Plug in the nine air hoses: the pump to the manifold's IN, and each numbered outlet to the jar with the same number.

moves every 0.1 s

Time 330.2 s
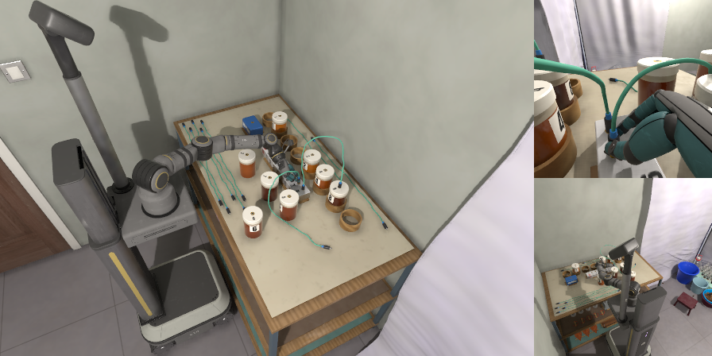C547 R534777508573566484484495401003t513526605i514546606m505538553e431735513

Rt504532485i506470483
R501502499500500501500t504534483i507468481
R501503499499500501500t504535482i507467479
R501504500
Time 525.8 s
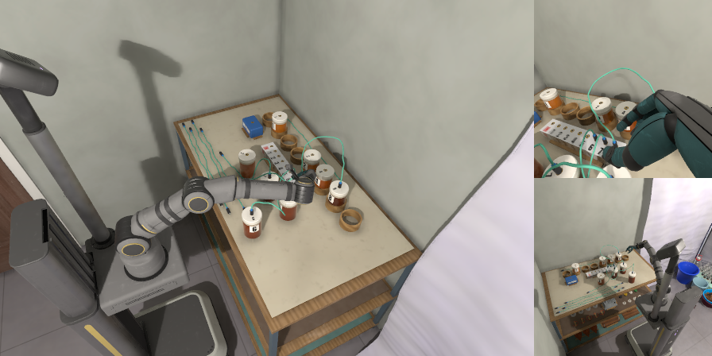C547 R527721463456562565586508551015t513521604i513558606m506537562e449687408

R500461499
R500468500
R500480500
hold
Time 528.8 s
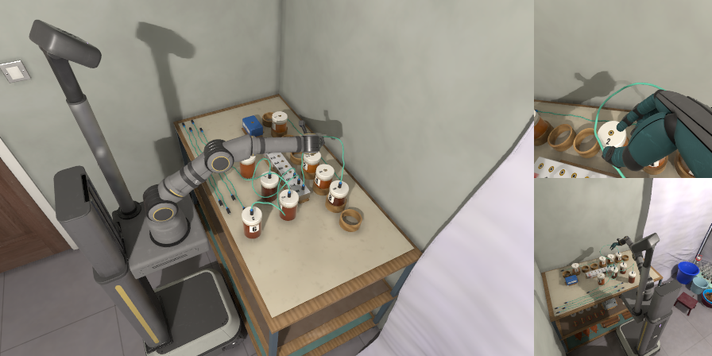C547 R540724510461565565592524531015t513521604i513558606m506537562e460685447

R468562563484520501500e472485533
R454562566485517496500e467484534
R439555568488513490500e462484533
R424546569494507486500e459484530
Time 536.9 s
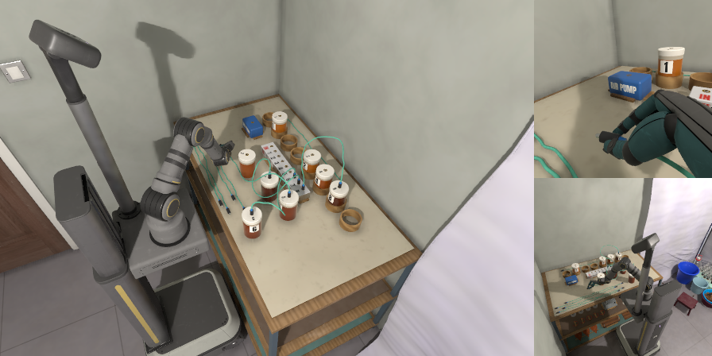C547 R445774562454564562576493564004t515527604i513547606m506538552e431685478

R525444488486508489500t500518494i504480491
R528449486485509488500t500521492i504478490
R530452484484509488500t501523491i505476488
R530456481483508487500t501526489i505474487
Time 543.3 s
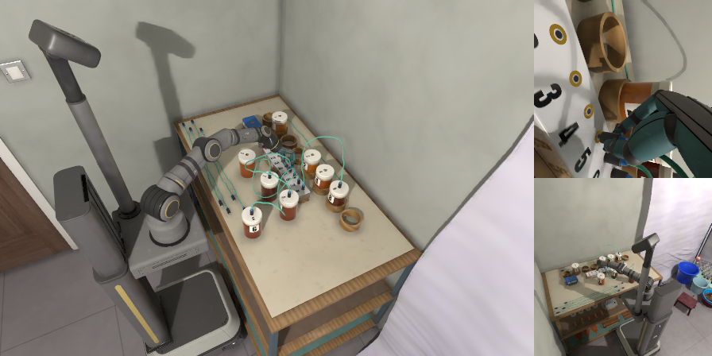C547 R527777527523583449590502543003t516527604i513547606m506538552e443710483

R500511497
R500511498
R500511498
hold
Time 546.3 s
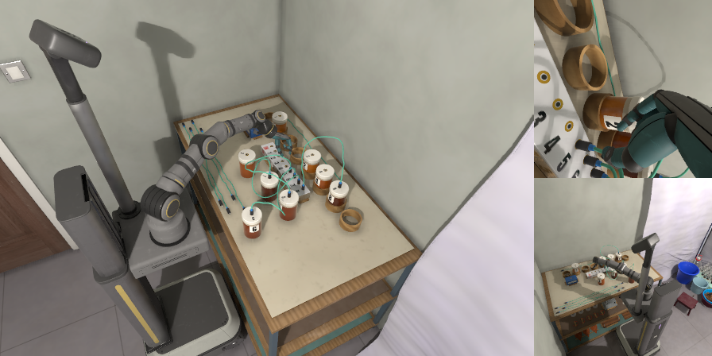C547 R520760535523583449590501543016t514520604i513559605m505537561e440706484

R487458499m500500501
R493474498
hold
Rm500500501
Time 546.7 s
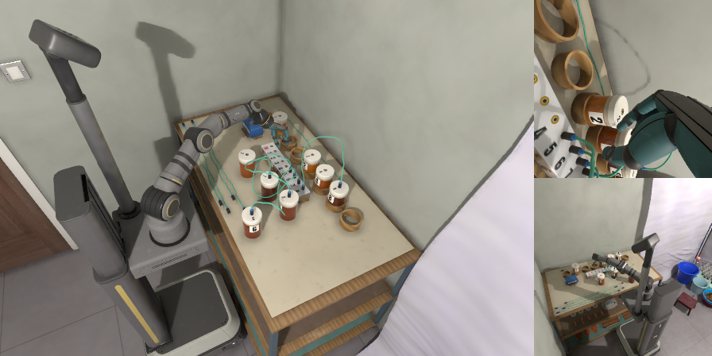C547 R517749535523583449590501543015t513521605i513559605m505537562e437698483

hold
hold
hold
R500488498
R499476497
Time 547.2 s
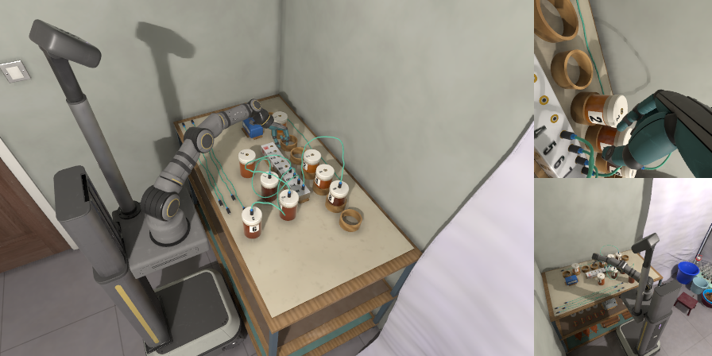C547 R517748535523583449590502543015t513521605i513559605m505537563e437698483

R498461495
R497455494
R497456494
R497463495
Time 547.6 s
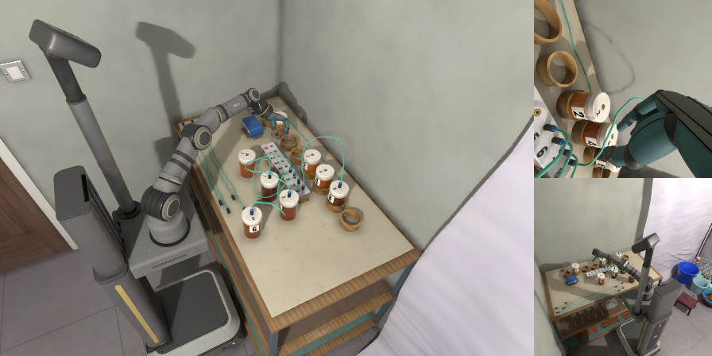C547 R516733534523583449590501543015t513521605i513559605m505537563e436693481

R499477497
R500489498
hold
hold
B500501500
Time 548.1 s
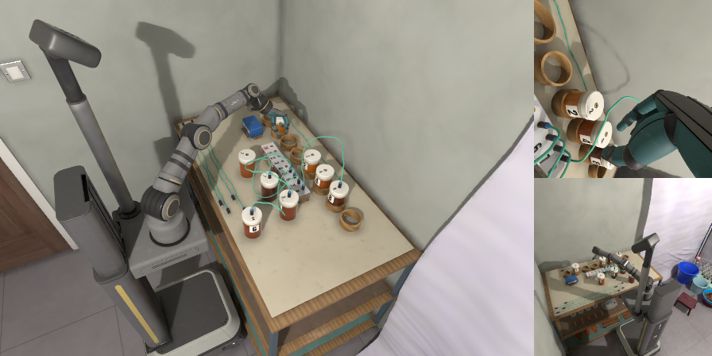C547 R515729533523583449590502543015t513521605i513559605m505537563e436691480

B500506500
R500499499 B500517500
B500531500
B500544500
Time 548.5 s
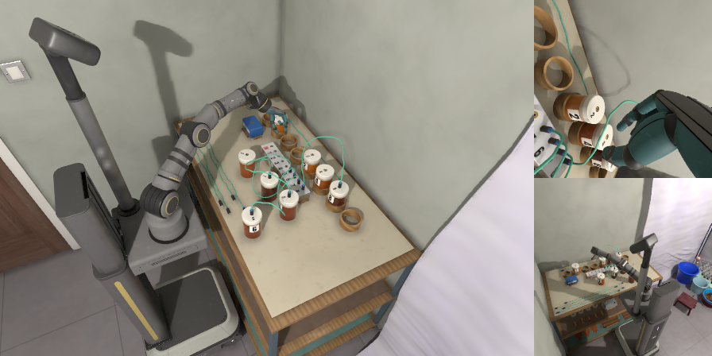C547 R513729538523583449590502543015t513521605i513559605m505537563e433691485

B500554500
B500562500
B500568500
B500571500
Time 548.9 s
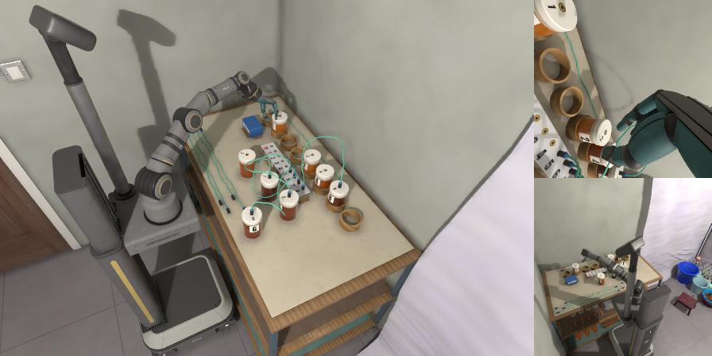C547 R503729559523583449590502543015t513521605i513559605m505537563e423691506

B500570500
B500567499
B500561499
B500553500
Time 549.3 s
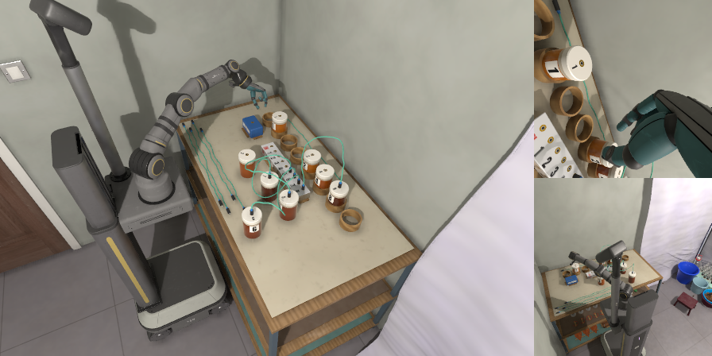C547 R491729584523583449590502543015t513521605i513559605m505537563e412691530

B500542500
B500530500
B500516500
hold
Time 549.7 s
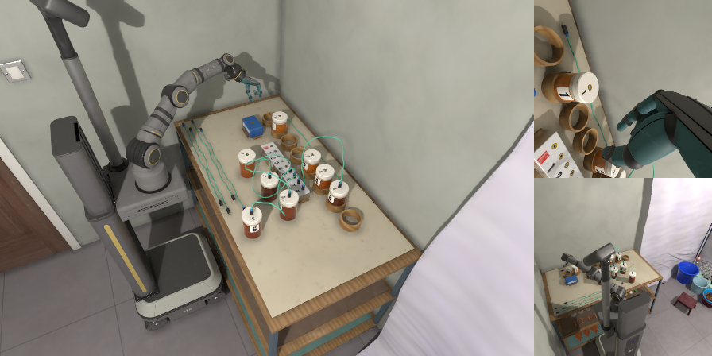C547 R486729596523583449590502543015t513521605i513559605m505537563e406691542

hold
hold
hold
hold
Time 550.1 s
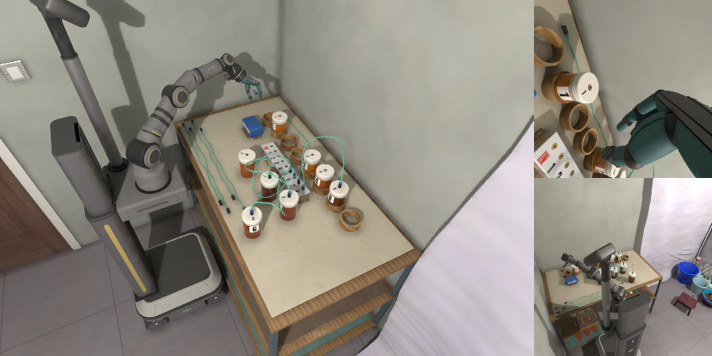C547 R486729595523583449590502543015t513521605i513559605m505537563e406691542

hold
hold
R500501500
R497506506502498501500
R491516515506496502500
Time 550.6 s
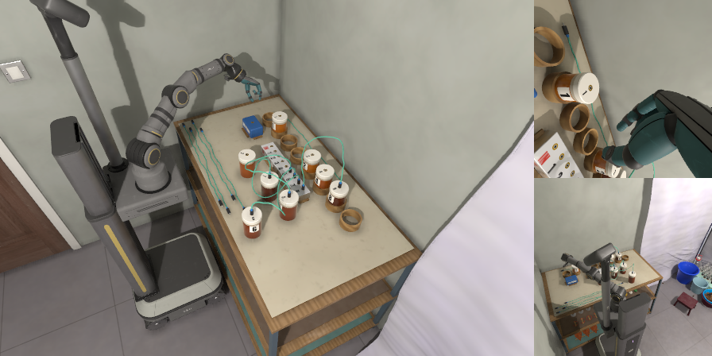C547 R485730596523583449590502543015t513521605i513559605m505537563e406691542

R483528527511493503500
R472541538516492505500e484496506
R461552546520491508500e479498507
R449560550525491511500e475497508
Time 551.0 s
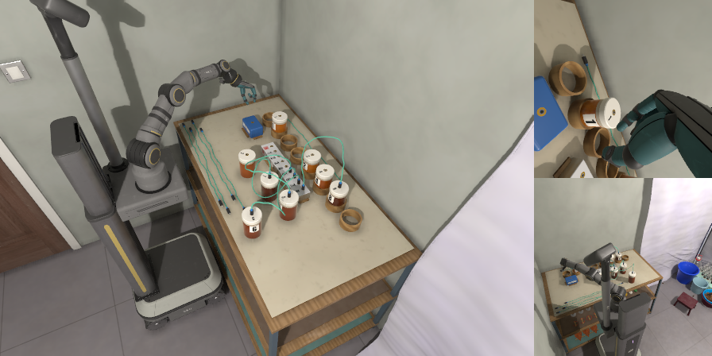C547 R477743608522591465586499551015t513521605i513559605m505537563e402691544

R438563548529492513500e472494506
R427563543533495516500e469492505
R420560535535498519500e467491504
R418553525537502521500
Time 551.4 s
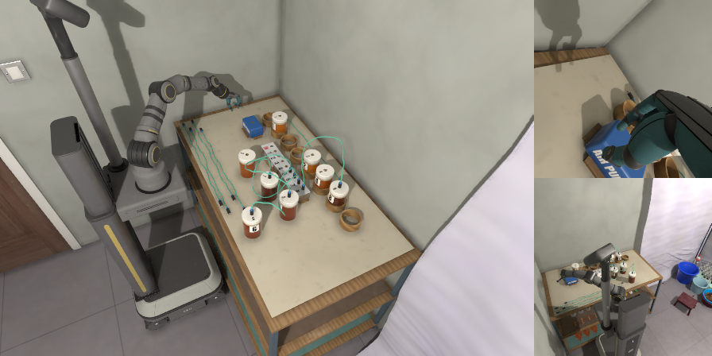C547 R453765625507600501583494556015t513521605i513559605m505537563e391689546

R421545512537505521500
R428534499536508521500
R438523487534510519500
R450513478532511517500
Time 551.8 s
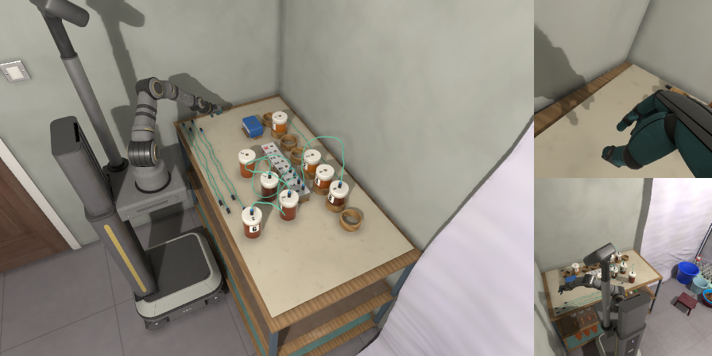C547 R426778628485589543588493546015t513521605i513559605m505537563e379686546

R461504472529511514500e474495495
R471498470526510512500e477495494
R478494470522508509500e479497495
R485492472518506506500e483497495
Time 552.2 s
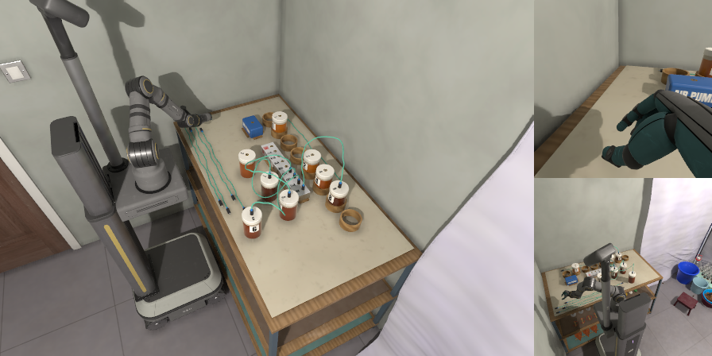C547 R414778619480568571594494532015t513521605i513559605m505537563e371684544

R490491477513505504500e487498496
R495493485509503503500e492500498
R498496492
hold
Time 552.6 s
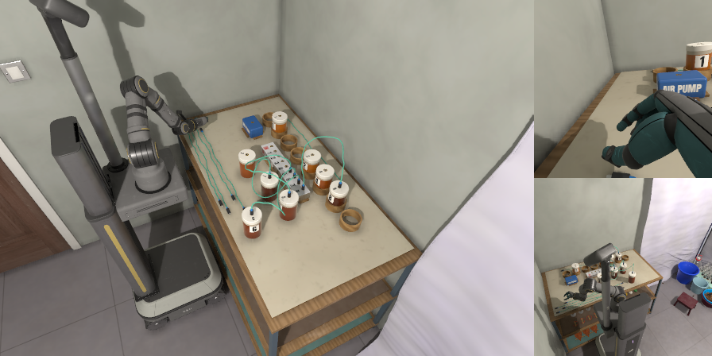C547 R411775614481557580596494527015t513521605i513559605m505537563e367683543

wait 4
R501500500
hold
R502500500
hold
hold
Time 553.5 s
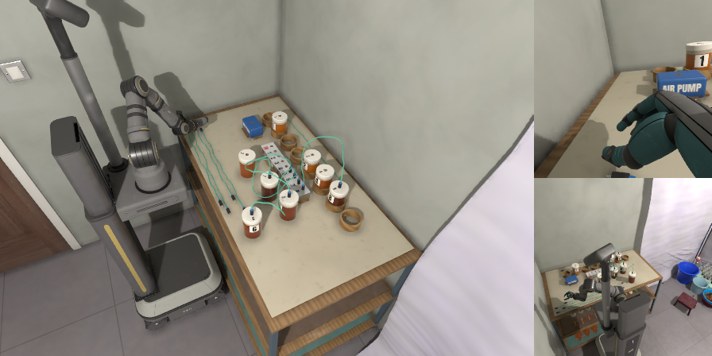C547 R411775614481557580596494527015t513521605i513559605m505537563e367684543

hold
R500511498500501500500
R499522497500502500500
R498532497500503500500
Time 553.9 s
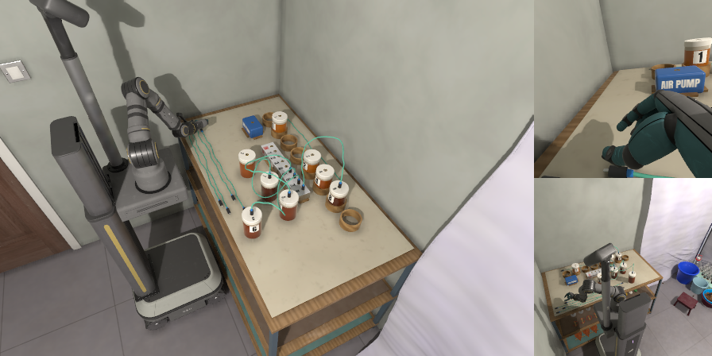C547 R411780613482557580596494526015t513521605i513559605m505537563e367686545

R498534498500503500500
R499528498
R500521498
R504512500
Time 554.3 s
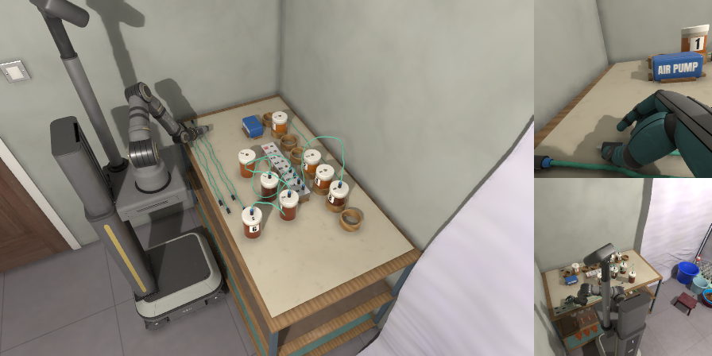C547 R411789613484557580597494524015t513521605i513559605m505537563e366695549

R507508502
R508507503e501510504
R506508501
R503506500
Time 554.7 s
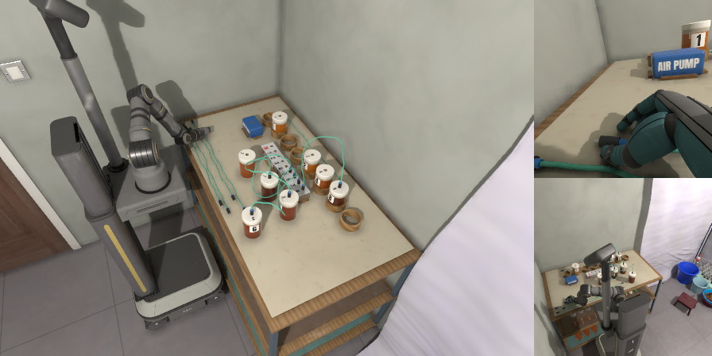C547 R413791613484557581597494524015t516520605i513559605m505537563e367698551

hold
Rt496504499i500497500
Rt496507499i500495500
hold
Ri500494500
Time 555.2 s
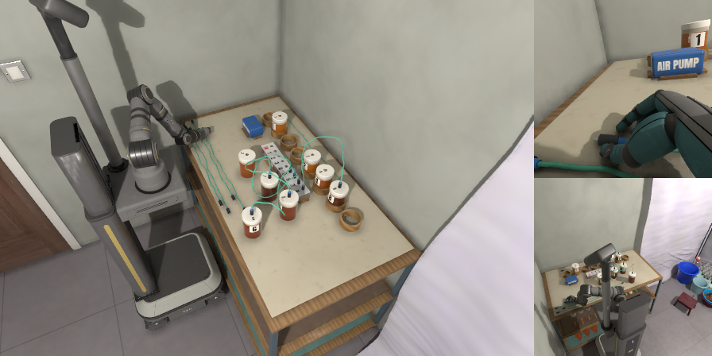C547 R413792613484557581597494524012t516522605i513557606m505537563e367698551

R500504501i500493500
Rt497505500i500493500
R499504501499500500500i501491499
Rt497505500i501489499
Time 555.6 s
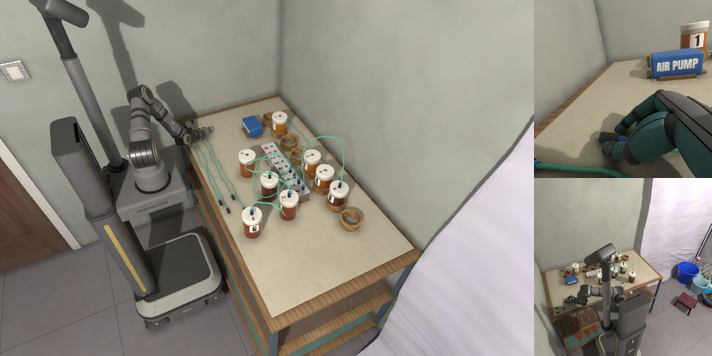C547 R413792613485557581597493523008t516525605i513554607m505537563e367699551

Rt497506499
Rt497506499i501490498
Rt497503499
Rt498512496i502483494m500500498
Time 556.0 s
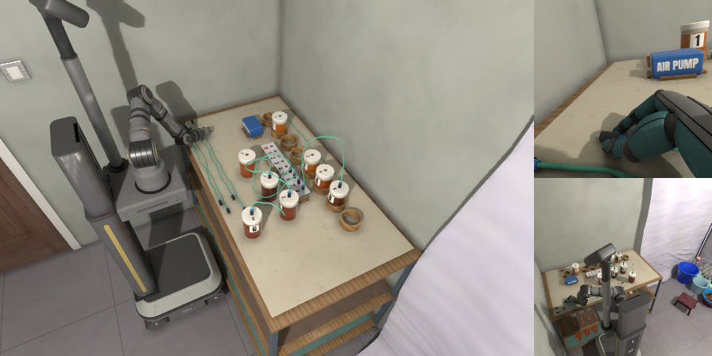C547 R413792613484557581597493523004t516527605i514550607m505537563e367699551

Rt499521492i504475489m500500497
Rt500527488i505469485
Ri505470485m500500497
Rm500500497
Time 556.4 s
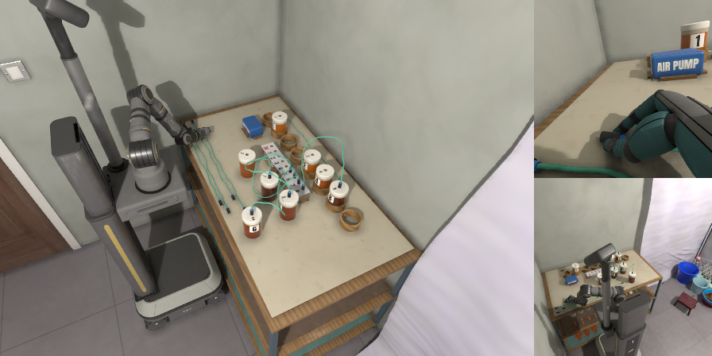C547 R413792614485557581597493523002t516528605i514548607m505537560e367699551

hold
hold
Rm500500497
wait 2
Rm500500498
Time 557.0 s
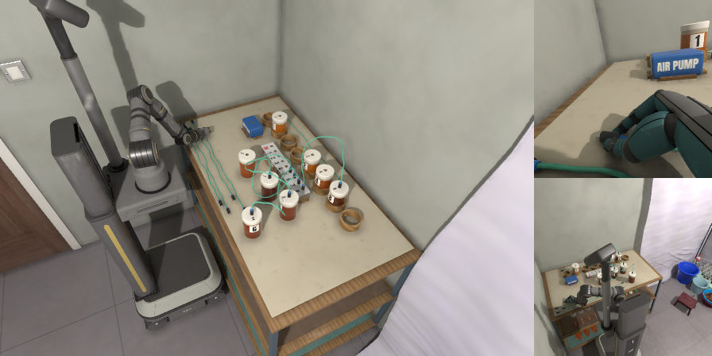C547 R413792614485557581597493523002t516529605i514548607m505537554e367699551

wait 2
R500499500m500501498
R500492500
R502479501498500500500
R505464501497500499500t500523490i505474487
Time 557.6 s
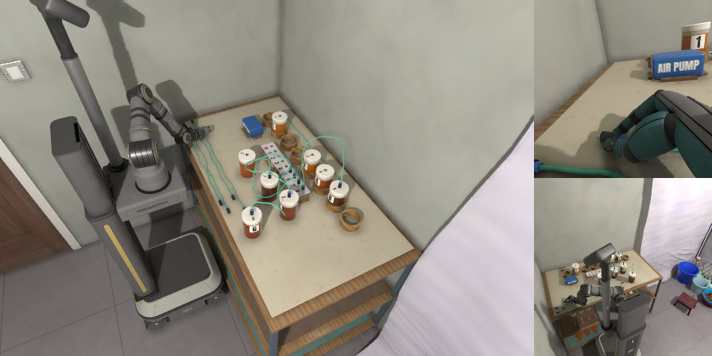C547 R413789614484558580597494523002t516529605i513548607m505538552e367696550

R511451502495500497500t499515494i503481492
R517443504492500495500t499512496i503484494e500455472
R526440506488501493500t499514496
R532441507485502491500t500515495
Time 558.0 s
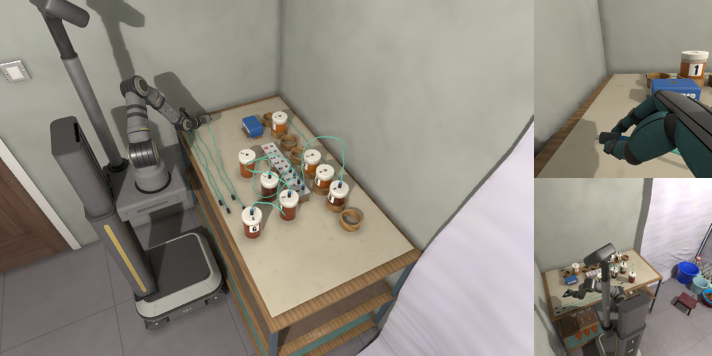C547 R418772615488565575597491524004t514527605i516548607m505538552e367681541

R538444506483503490500t501515495
R541447506482503490500
R543449504482503490500t503515495
R545450502482503490500
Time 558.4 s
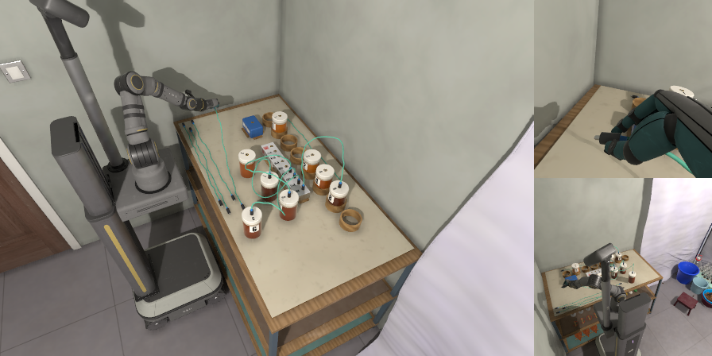C547 R432753617499580560596484523004t514527605i516548607m505538552e367674534

R546451499482504490500
R547453496482504490500t503516495
R548461487482504491500t503515495i500485495
R549471476482504493500
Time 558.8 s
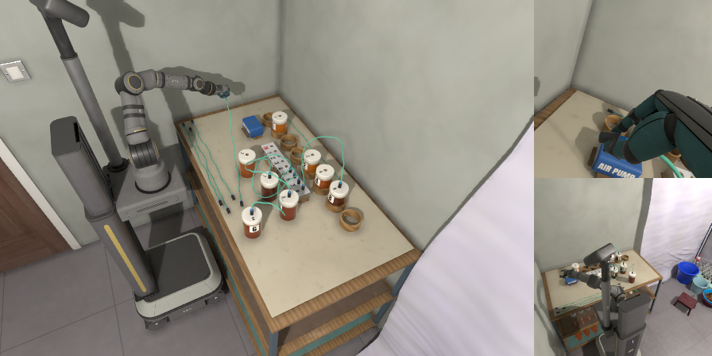C547 R448738615511591541595478524004t515527605i515548607m505538552e368674535

R548484465482504496500
R546494457482504498500
R545500453482504499500
R544501451482504499500t499517494i503483493
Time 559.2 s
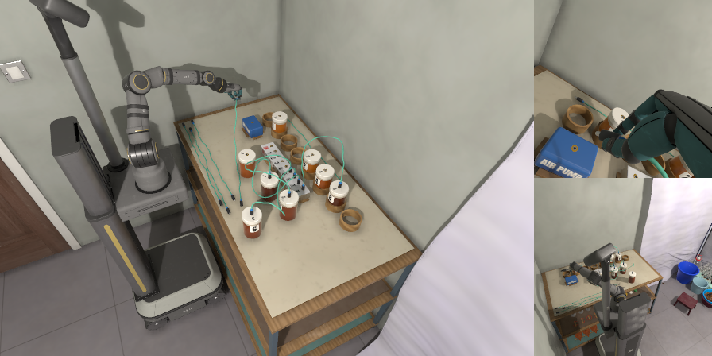C547 R464734601516597520595479524003t518527605i513548607m505538552e375673535

R544501452483503499500t499520493i504481492
R544501451483503499500t499518494i503483493
R544502451483502499500t499519493i504481492
R543502451482502499500t498516494i503483493
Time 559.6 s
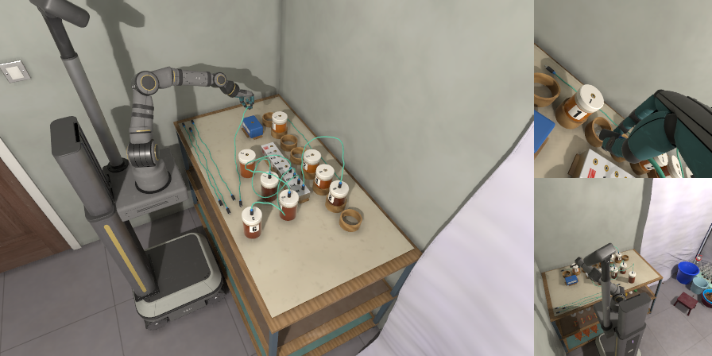C547 R480735584518598499595483525003t518528605i513548606m505538552e383673534

R544502451482502499500t499518493i504480492
R544502452483502499500t498521492i504478491
R544503452483502498500t499523491i505475489
R544503452484502498500t499525489i506472487
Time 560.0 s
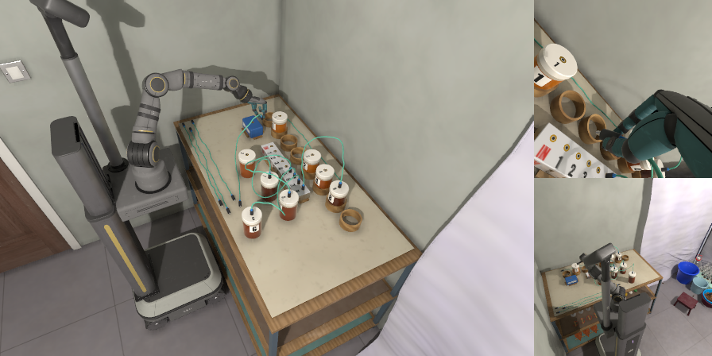C547 R495735567519596478596487526002t518528605i513548607m505538552e393675535

R543503451484502498500t499526488i506471485
R543503451484501499500
R543507451484501499500
R542513453485501499500
